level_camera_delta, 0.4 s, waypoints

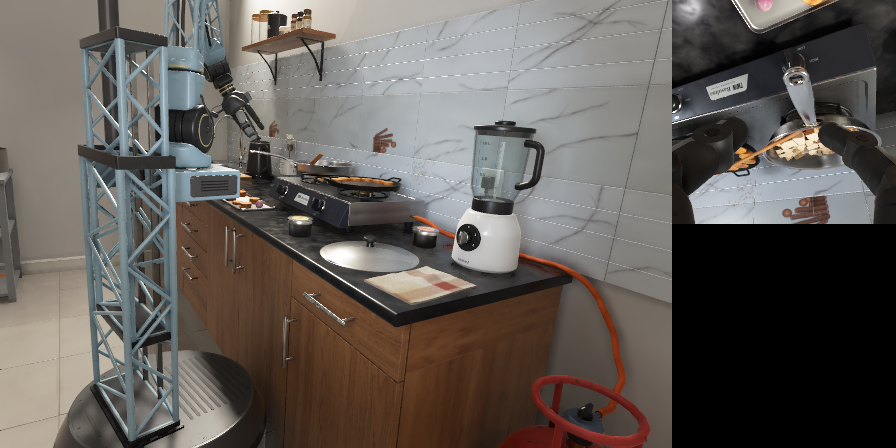R -313 56 1655, 53 84 10, -11 -5 99, 57, tips 0 -42 176, 30 122 159, 0 39 178, -30 124 157. Base. Camera 1157, 2 23 97, 100 -7 0

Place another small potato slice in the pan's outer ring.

R432587525496490503501t500500500i500503497m500500500r500499500
